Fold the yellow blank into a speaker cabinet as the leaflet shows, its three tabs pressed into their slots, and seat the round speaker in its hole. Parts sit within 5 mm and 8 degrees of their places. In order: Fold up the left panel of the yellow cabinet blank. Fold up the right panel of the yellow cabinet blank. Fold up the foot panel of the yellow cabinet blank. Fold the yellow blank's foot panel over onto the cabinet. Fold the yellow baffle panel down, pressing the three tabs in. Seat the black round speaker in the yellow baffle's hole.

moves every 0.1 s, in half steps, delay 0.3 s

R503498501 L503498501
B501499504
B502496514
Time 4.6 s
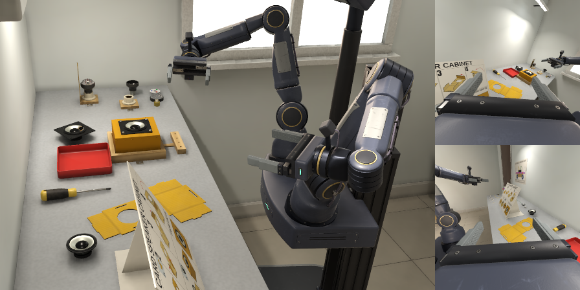C527 R477640631501515401400497499110e550602690 L526627501414507551550487586110e604600541

L500500500 B505492529
B508488543
B510484556
B512482565
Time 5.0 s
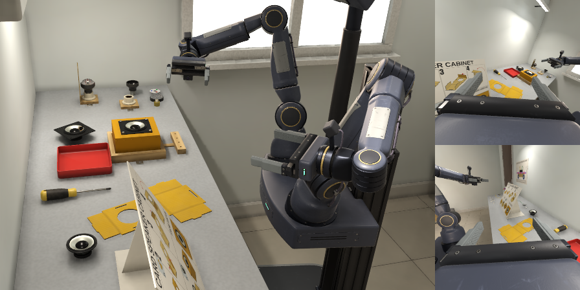C527 R476640628505515401400497495110e546602690 L529627500412507548547487588110e606600543

R501500502 B513480573
B514479575
B514479576
B514480573
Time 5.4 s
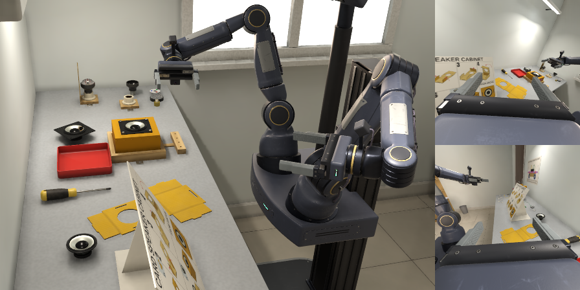C527 R469640614522515404403497477110e526602688 L544627498405507531530487595110e612600554

B512482567
B511484559
B509487548
B506490534
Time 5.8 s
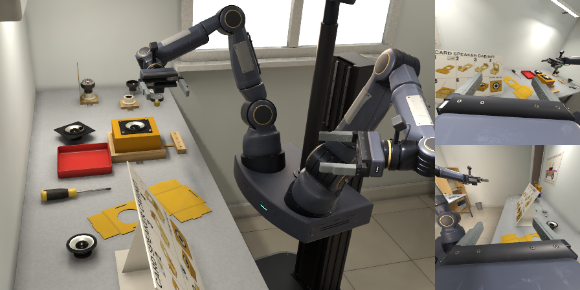C527 R464640596542515410410497457110e505602680 L562627499401507510510487599110e617600567

B503494519
hold
hold
hold
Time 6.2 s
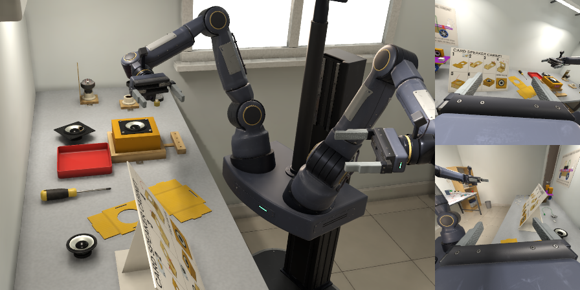C527 R463640587551515415415497448110e495602675 L571627500400507500499487599110e618600574

hold
hold
R501496502 L501494502
R501484502e500484500 L501484502e500484500
R501466502e500468500 L501468502e500466500
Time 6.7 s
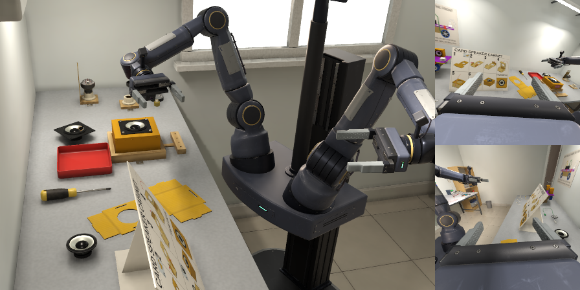C527 R463640587551515415415497448110e495602675 L571627500400507500499487599110e618600574

R501452502e500456500 L503454501e500456500
R501444502e503456501 L503444501e501456504
R503450501e503456501 L501448502e501458502
R503454501e500456500 L501454502e501458502
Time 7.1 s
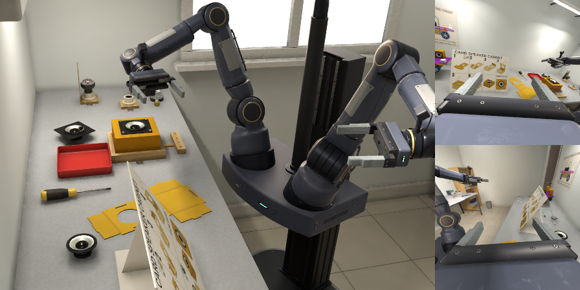C527 R463634587551515415415497448110e495597675 L571621500400507500499487599110e618594575

R500456500e500456500 L501456502e500456500
R500454500e500456500 L501456502e500456500
R501458502e500456500 L501458502e500456500
R501462502e497456499 L501462502e499456498
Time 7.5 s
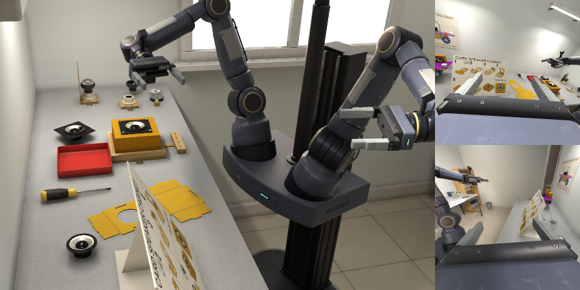C527 R463624587551515415415497448110e495588675 L571611500400507500499487599110e618586575

R501476502e495464498 L501474502e498462494
R501490502
hold
hold
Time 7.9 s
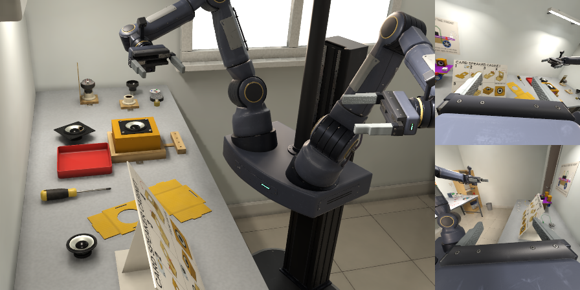C527 R463617587551515415415497448110e495579675 L571603500400507500499487599110e618577574

hold
L503498501
hold
L497500499
L487506494501500497500
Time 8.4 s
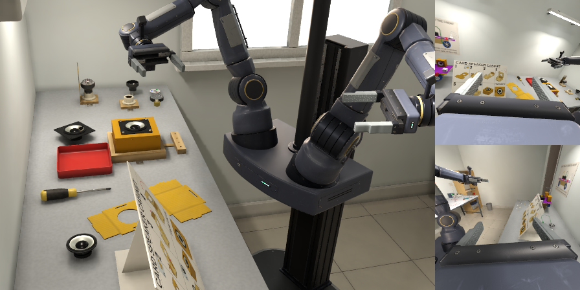C527 R463617587551515415415497448110e495579675 L571603500400507500499487599110e618576574

L471512488504498494500
L460518481506496493500
L449524480506496493500
L436534476507496491500
L425544474507494486500
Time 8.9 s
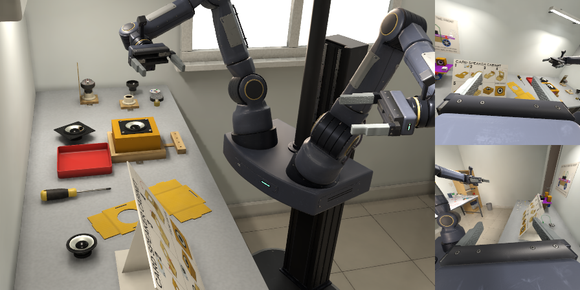C527 R463616587551515415415497448110e495579675 L567605498400510499498485599110e617576573

L417552475509494486500e475494471
L409560478510494483500e471494466
L399570480511492480500e472496462
L396578488511492478500e474500461
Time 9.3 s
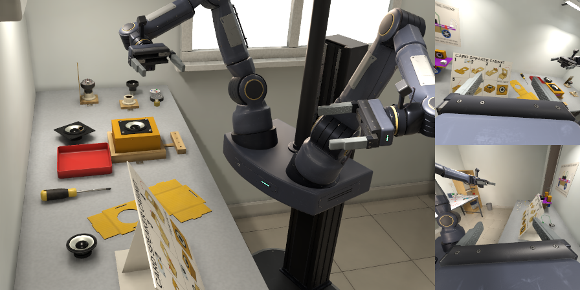C527 R463616587551515415415497448110e495579675 L553613493402517497493481598110e614575567

L396586499511492478500e471502460
L396594509510490477500
L400598521509490475500
L403602532509492475500
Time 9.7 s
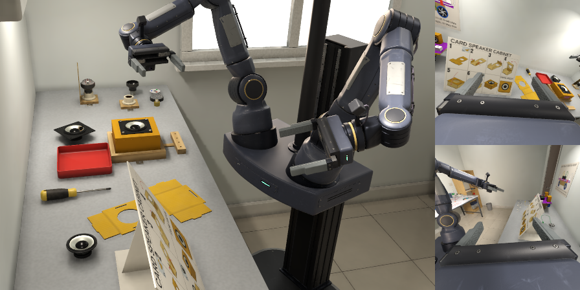C527 R463617587551515415415497448110e495579675 L532628489405531494486474596110e607575558

L409604543509492473500e464510448
L417602557506492472500e468514446
L430598567502492473500e468518446
L440592576501494476500e464520448
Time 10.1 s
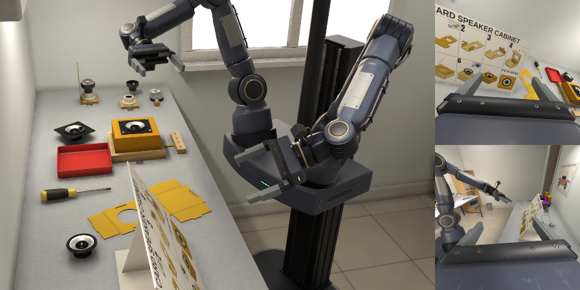C527 R463616587551515415415497448110e495579675 L511649494412548492476471592110e600577548

L451586582499494477500e463524446
L463574584497494477500
L472564587496496478500
L482550585493498483500e467532449
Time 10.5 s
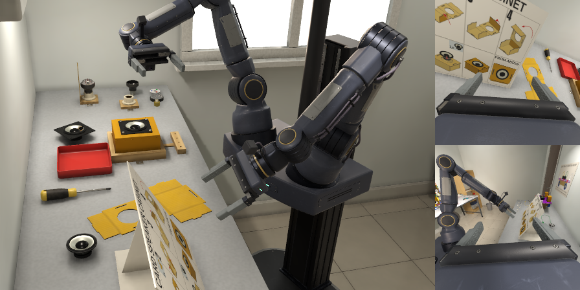C527 R463617587551515415415497448110e495579675 L496669507423563489466474590110e593581537

L491538579492496486500e471536449
L499526574491496488500e472536453
L504516569490498491500e472536457
L509504559489498494500e474534461
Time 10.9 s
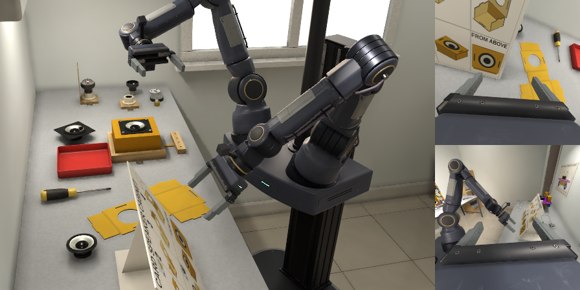C527 R463617587551515415415497448110e495579675 L490682525433573485460482590110e586587527

L513496553490496496500e474536463
L513490544489496500500e478534466
R503500501 L515486537490496502500e479534470
L515482531490496502500e482532471
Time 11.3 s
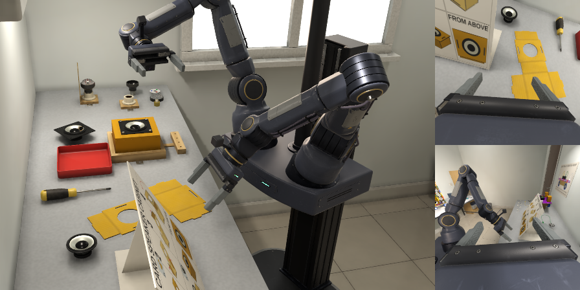C527 R463616587551515415415497448110e495579675 L491685538438575478457491590110e581594519

L514480524493496503500e484530476
L514482518493498503500e488526481
L512484514495498504500e489522483
L513484510495496504500e490518487
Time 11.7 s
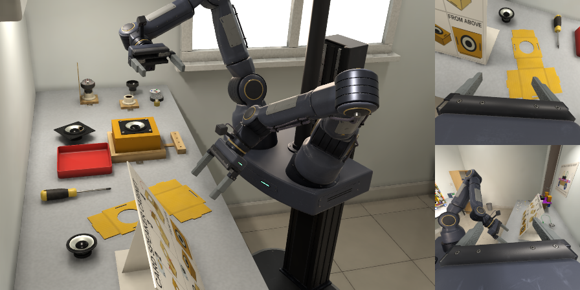C527 R463617587551515415415497448110e495579675 L494682545438573471455497589110e577600513

L509486507e492514490
L507492506496498501500e493510492
L505494502e496508495
hold
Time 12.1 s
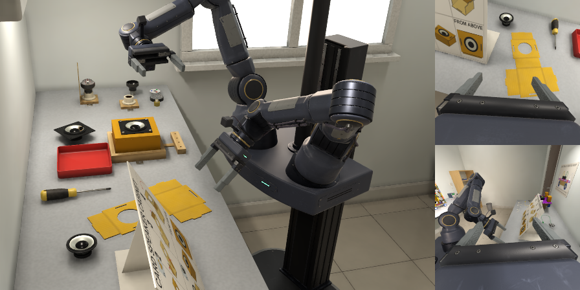C527 R463617587551515415415497448110e495579675 L496678548437570467453499588110e575604511

hold
hold
hold
hold
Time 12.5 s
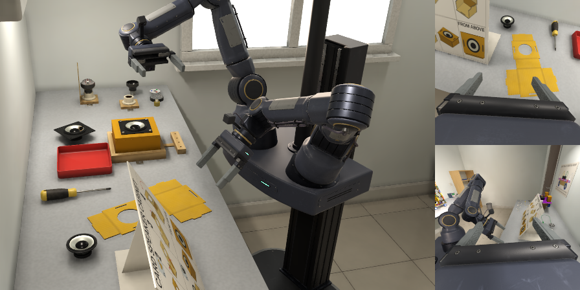C527 R463617587551515415415497448110e495579675 L497677548437570466452500588110e575605510

L503498501
hold
hold
L503498501
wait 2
R501506497502502499500
R501524493508504499500
R500548485516508498500
R500572478523512497500e486506503
R502594478530516499500e481510507
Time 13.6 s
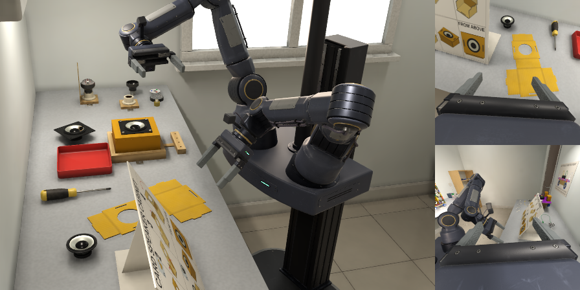C527 R463619586550517415414499449110e495579675 L497677548437570466452500588110e575605510

R505614481535520501500e481512507
R509622484538520502500e481512506
R512622491537520507500e479512506
R513616499535520512500e480512510
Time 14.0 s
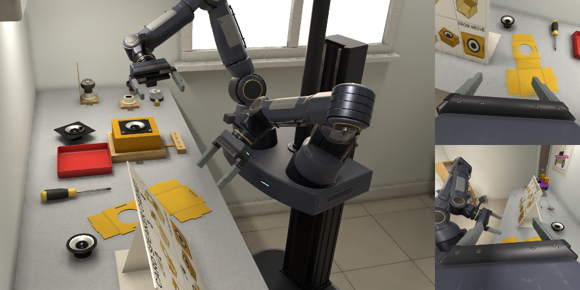C527 R463638581541533415409509459110e491580675 L497677548437570466452500588110e575605510

R515608505530518516500e481514512
R512592508525516518500e481514512
R510574509520514518500e483512511
R507556508516512517500e487510510
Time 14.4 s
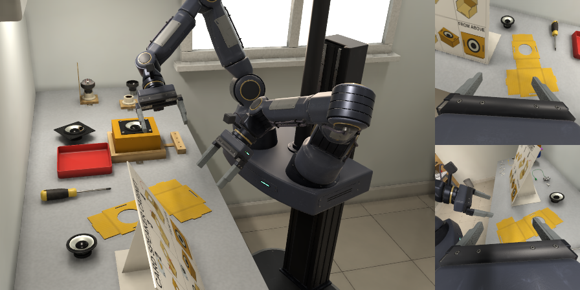C527 R465662580527555421404511475110e487583677 L497677548437570466452500588110e575605510

R507538506510510513500e490510508
R506524504506506510500e494506507
R503510503502504506500
hold
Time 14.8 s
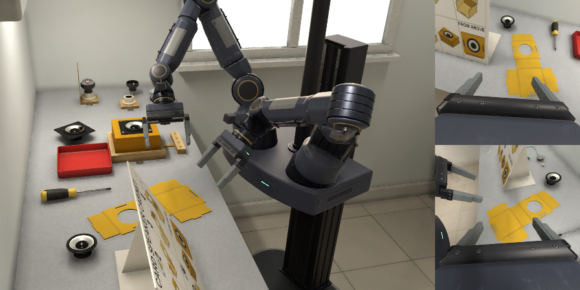C527 R467675582514566426401502484110e484586680 L497677548437570466452500588110e575605510

hold
hold
hold
R503498501
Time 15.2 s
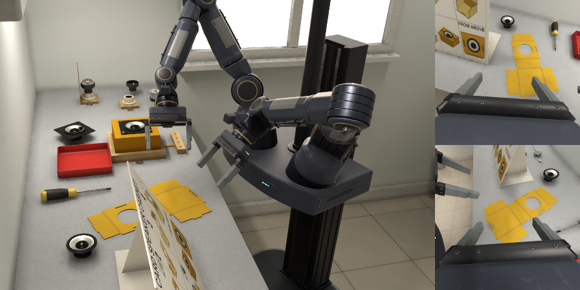C527 R467676582511567426401500486110e483586680 L497677548437570466452500588110e575605510

R503496501
hold
R503498501
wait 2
R507516497500500500460 L500514504501496502460
R512534493500500500460 L499530507501494502460
R516550487502502499460 L496544510503492503460
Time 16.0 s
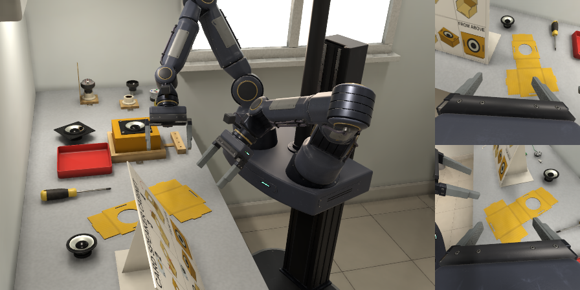C527 R467676582511567426401500486110e484586680 L497677548437570466452500588110e575605510

R518556486503502501460 L496548510503490503500
R520560485501502502460 L496550510503488503460
R520562485501502502460 L496550512503488503460
R519562484500502500460 L496548510503488503472
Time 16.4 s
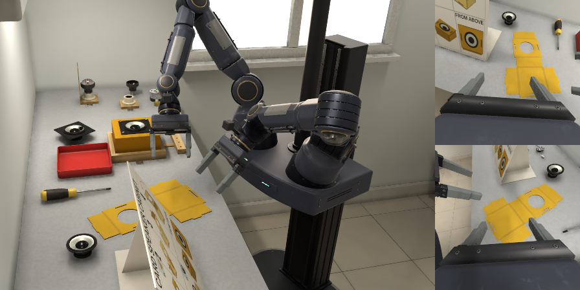C527 R470685579510567427401501487079e475592678 L496685550438569464448498585087e565611509

R520558485502502499460 L497548510503488503500
R517554489502502499465 L497548510503490501500e446556500
R513548490501502502500 L497546510503490501500
R509536494 L497540508503492501500
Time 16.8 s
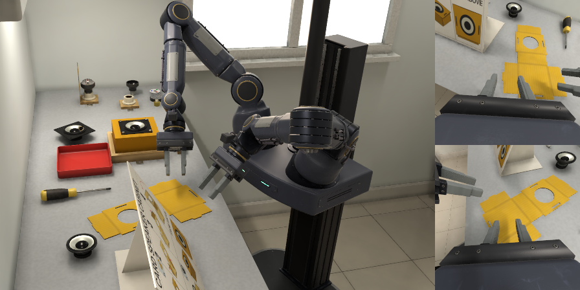C527 R473698576509568427401501488021e462605676 L495696552440569460440495580045e551620509

R507528497 L499532507503494501500
R504518499 L500522504
R502516499 L501518504501498502500
R501514502 L501514502
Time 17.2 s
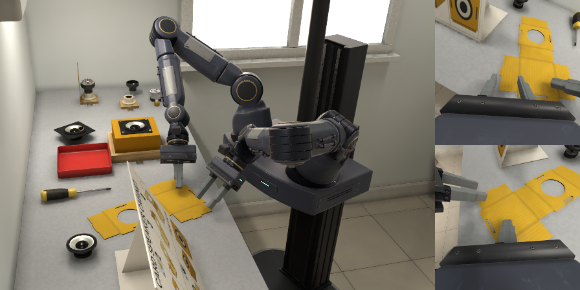C527 R475706575508568427401500489000e454616675 L494704553442569458436493576045e543630510

R501514502 L503512501
L502508499
hold
R501514502 L500500500
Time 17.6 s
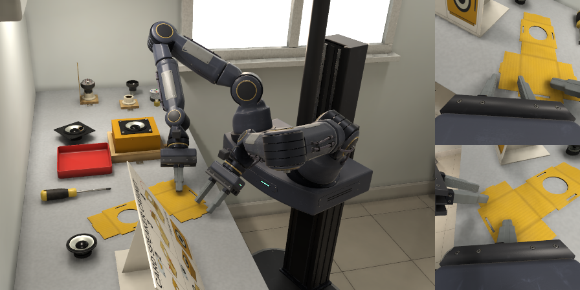C527 R475708574508567427401499488000e452620676 L494708554441569457435492576045e541633510

hold
hold
hold
L495500504
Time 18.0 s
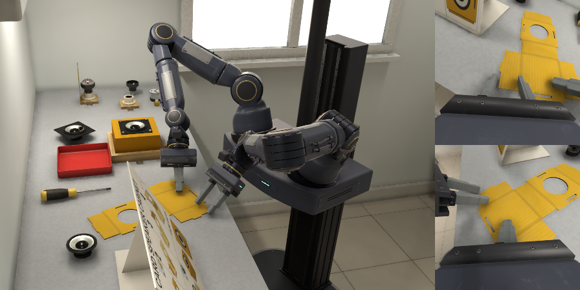C527 R475708574508567426401499488000e452620676 L494708554442569457435492576045e540633510

L490502508
R501514502 L491502510
L493502509
L494498507
L494494507
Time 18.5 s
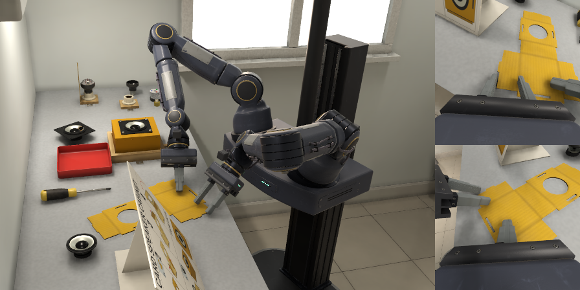C527 R475708574508567426401499488000e452620676 L493708555442569457435493576046e539634511

L494488507
L495482509
L496480510
L494478511
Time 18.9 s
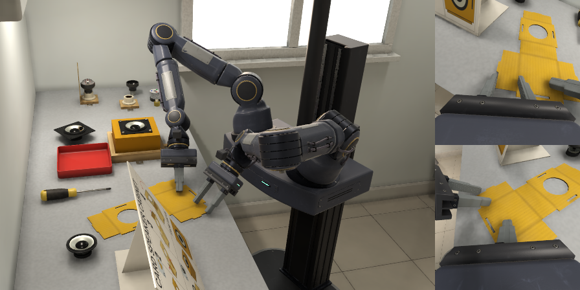C527 R475708574508567426401499488000e452620676 L492708555443569456435493575046e539633511

L493478514
L493480514
L498492505
L505504496
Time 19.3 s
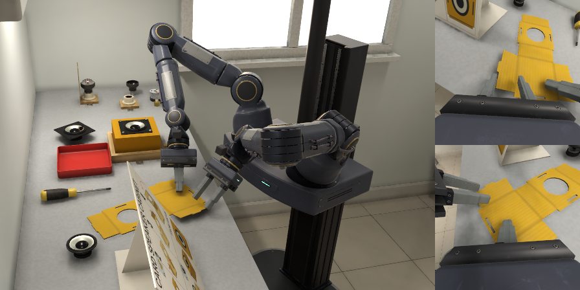C527 R475708574508567426401499488000e452620676 L492704556443569456435493575046e539630512

L509518490
L509528490
L505526496
L499518503
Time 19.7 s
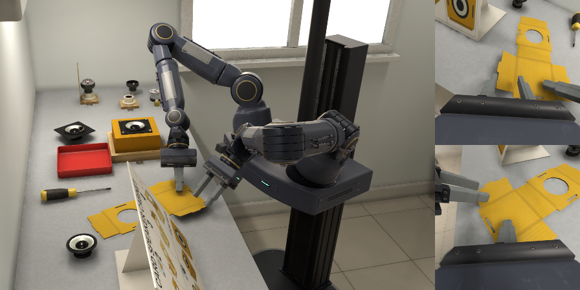C527 R475708574508567426401499488000e452620676 L492704555442569457435492576045e540630511

L497508508
L495500509
L495492509
L496484510
